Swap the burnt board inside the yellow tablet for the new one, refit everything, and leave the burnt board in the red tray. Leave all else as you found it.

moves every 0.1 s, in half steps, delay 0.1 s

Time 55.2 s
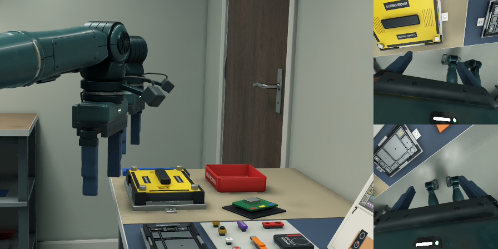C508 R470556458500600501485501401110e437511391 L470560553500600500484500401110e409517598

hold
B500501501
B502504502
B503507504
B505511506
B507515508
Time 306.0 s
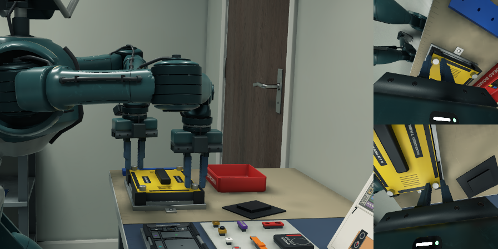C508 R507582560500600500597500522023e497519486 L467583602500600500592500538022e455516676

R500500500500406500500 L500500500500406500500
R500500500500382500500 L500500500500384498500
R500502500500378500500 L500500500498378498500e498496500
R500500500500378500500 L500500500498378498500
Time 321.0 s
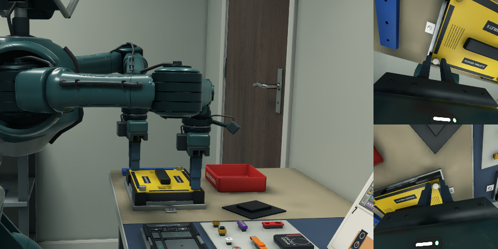C508 R507582560500600500522500402023e497522486 L467583602500600500538500407023e455514675

R500500500500380500500 L500500500498378498500
R500500500500386500477 L500500500498386500477
R500500500500426500500 L500500500500428500500e500492500
R500500500500470500500 L500500500500472500500
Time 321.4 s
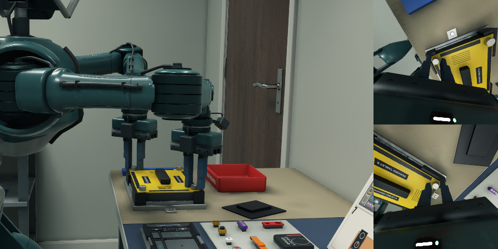C508 R507582560500600500588500452019e497522486 L467583602500600500595500468023e455514675

hold
hold
hold
R500500500500550500500e500494500 L500500500500548500500
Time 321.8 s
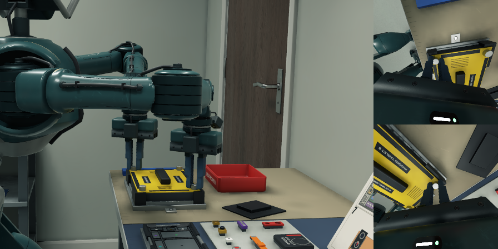C508 R507582560500600500593500464014e497523485 L467583602500600500598500480014e455513675

R500500500500598500500 L500500500500598500500
R500500500500620500500 L500500500502620502500
R500500500500622500500 L500500500502620502500
R500500500500622500500e500494502 L500500500502622502500
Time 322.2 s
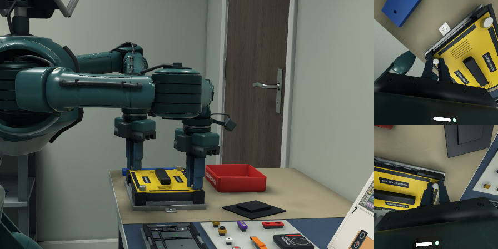C508 R507582560500600500552500414014e497522486 L467583602500600500565500424014e455514675

R500500500500622500500 L500500500502622502500
R500500500498622500500 L500500500502622502500e502498496
R500500500498622500500 L500500500502622502500
R500500500500620500500 L500500500502622502500
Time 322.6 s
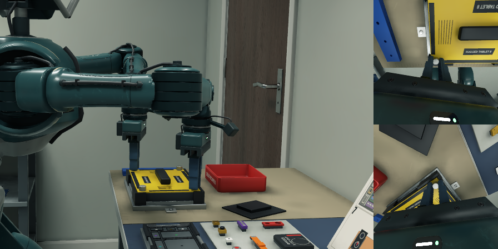C508 R507582560500600500467500406014e497521486 L467583602500600500484500401014e455514676

R500500500500620500500 L500500500502622500500e500496500
R500500500498622500500e500492500 L500500500502622500500
R500500500498622500500 L500500500502622500500
R500500500498622500500 L500500502502620500500
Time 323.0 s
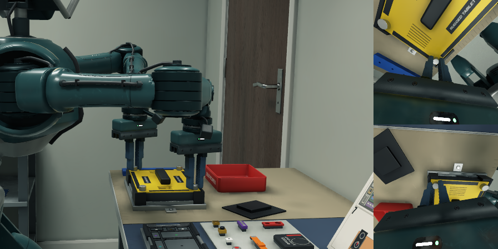C508 R507582560500600500406500465014e497521486 L467583602500600500414500449014e455514675

R500500500500622500500 L500500502502620500500
R500500500500622500500 L500500502502622502500
R502500500500622500500 L500500502502622502500e500496500
R502500500500622500500e500490502 L500500500502622502500
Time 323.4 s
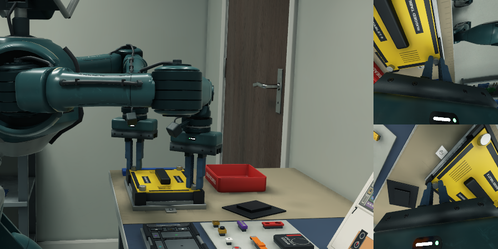C508 R507582560500600500413500549014e497521486 L467583602500600500406500534014e455515676

R502500500500622500500 L500500500502622500500
R500500500500622500500 L500500500502622500500
R500500500498622498500 L500500502502622502500
R500500500498622500500 L500500500502622502500e500496502
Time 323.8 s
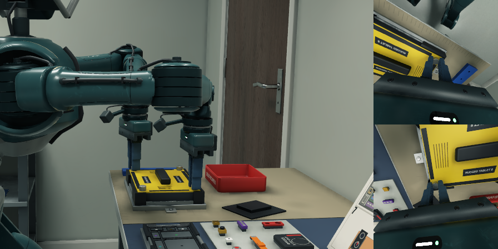C508 R507582560500600500482500598014e497520486 L467583602500600500465500594014e455515676

R500500500500622500500 L500500500502622502500
R500500500500622500500 L500500500502624502500
R500500500498622500500e500490500 L500500500502624502500
R500500500498624500500 L500500500500624500500
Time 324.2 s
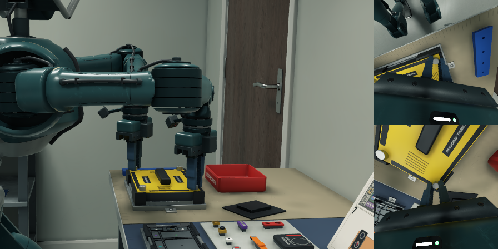C508 R507582560500600501563500578015e497520486 L467583602500600500549500587015e455515675

R500500500498616500500 L500500500500614500500
R500500500500574500500 L500500500500574500500e500498498
R500500500500530500500 L500500500500530500500
L500500500500508500500
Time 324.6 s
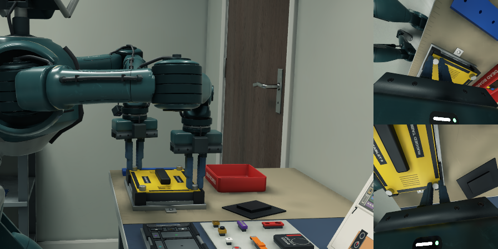C508 R507582560500600500597500524015e497519486 L467583602500600500592500540014e455516676

hold
hold
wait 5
R500500498500500500510
R500500500500500500509
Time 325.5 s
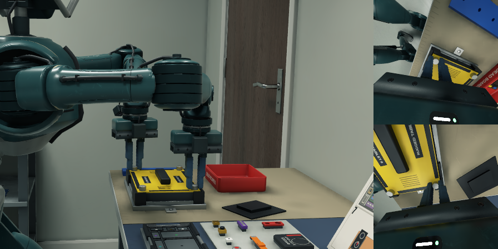C508 R507582560500600500597500523015e497518486 L467583602500600500592500538014e455515676

hold
R500500500
R500500500500476500500
R500500500500434500500
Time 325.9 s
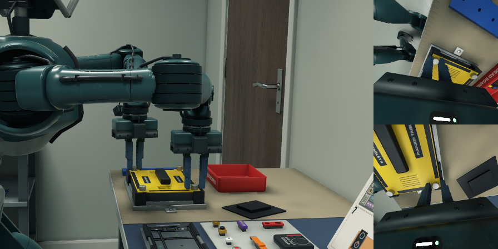C508 R507582560500600500597500523024e497518486 L467583602500600500592500538014e455515676

R500500500500400500500
R500500500500388500500
R500500500500388500500
R500500500500388500500
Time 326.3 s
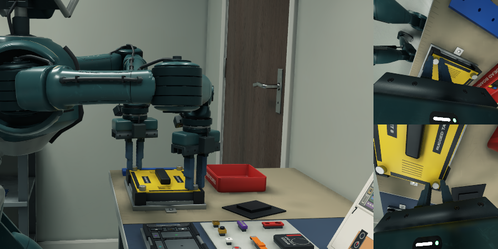C508 R507582560500600500567500574024e497519486 L467583602500600500592500538014e455515676

R500500500500388502500
R500500500500386502500e500500500
R500500500500386500500
R500500500500386500500
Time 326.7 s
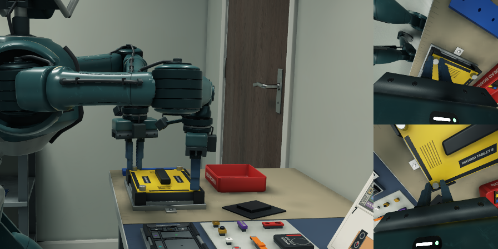C508 R507582560500600500492500600024e497520486 L467583602500600500592500538014e455515676

R500500500500388500500
R500500500500388500500
R500500500500388500500e500500500
R500500500500386502500
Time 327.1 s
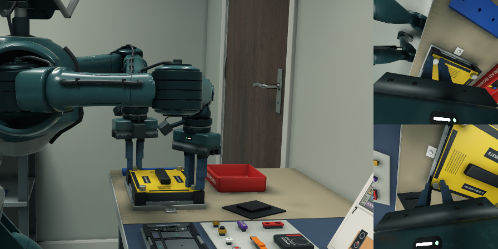C508 R507582560500600500422500563024e497521486 L467583602500600500592500538014e455515676

R500500500502386502500
R500500500502388502500
R500500500500388500500e500498500
R500500500500388500500
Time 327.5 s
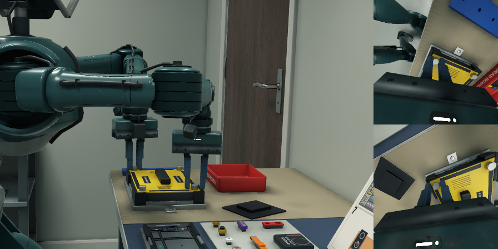C508 R507582560499600500401500487024e497522486 L467583602500600500592500538014e455515676

R500500500500386500500
R500498500500386500500
R500500500500388500500
R500500500500388500500
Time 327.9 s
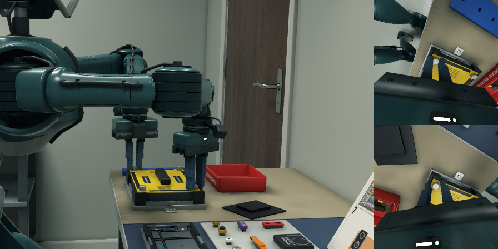C508 R507582560500600500442500419024e497522486 L467583602500600500592500538014e455515676

R500500500500388502500e500498500
R500500500500386502500
R500500500500386500500
R500500500500388500500
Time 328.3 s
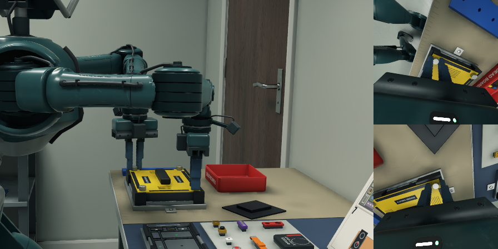C508 R507582560500600500519500402024e497522486 L467583602500600500592500538014e455515676

R500500500500388500500
R500500500500386502500
R498500500500410500477e500494502
R500500500500454500500
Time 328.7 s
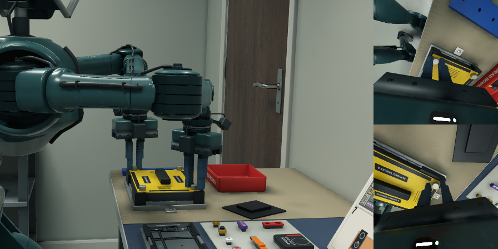C508 R507582560500600500584500446024e497523486 L467583602500600500592500538014e455515676

hold
hold
R500498500500528500500
R500498500500574500500
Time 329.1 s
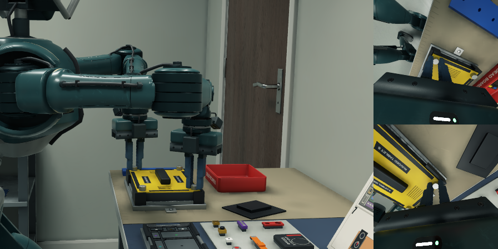C508 R507582560500600500593500465015e497522486 L467583602500600500592500538014e455516676

R500500500500608500500
R500500500500620500500
R500500500500624498500
R500500500500624498500e500496500
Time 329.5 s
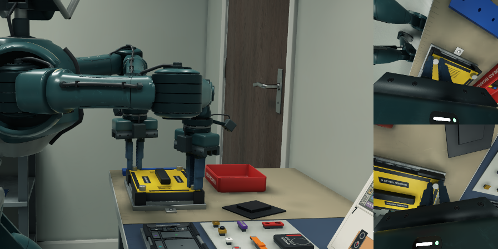C508 R507582560500600500553500415015e497522486 L467583602500600500592500538014e455516676

R500500500500624500500
R500500500500622500500
R500500500500624500500
R500500500500624500500e500492502
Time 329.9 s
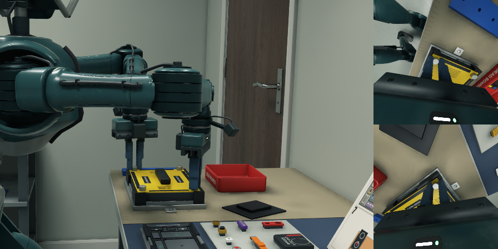C508 R507582560500600500468500405015e497522486 L467583602500600500592500538014e455515676

R500500500500624500500
R500500500498624500500
R500500500498622500500
R500500500500624500500
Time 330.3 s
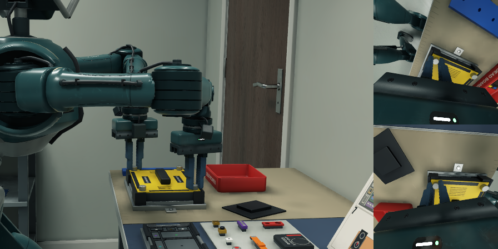C508 R507582560500600500407500464015e497521486 L467583602500600500592500538014e455516676

R500500500500624498500
R500500500500624498500e500490502
R502500500500622500500
R502500500500622500500
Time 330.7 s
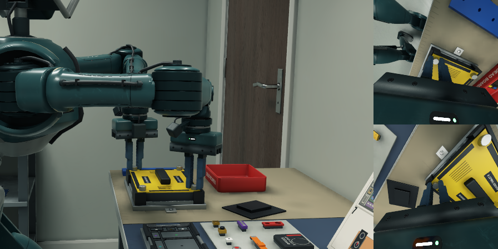C508 R507582560500600500413500548015e497520486 L467583602500600500592500538014e455516676

R500500500500624500500
R500500500498624500500
R500500498498624500500
R500500500500622500500e500492502
